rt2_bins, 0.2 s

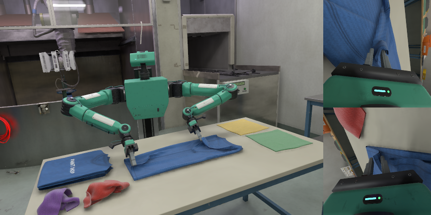R 690 -147 836, 74 16 -65, -64 -13 -76, 22. L 518 285 849, 74 20 -64, 66 -38 65, 22. Base. Camera 1737 -129 1383, -96 14 -23, 16 98 -7

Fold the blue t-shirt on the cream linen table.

0 124 127 129 128 130 128 204 124 127 130 128 130 128 204 128 128 128
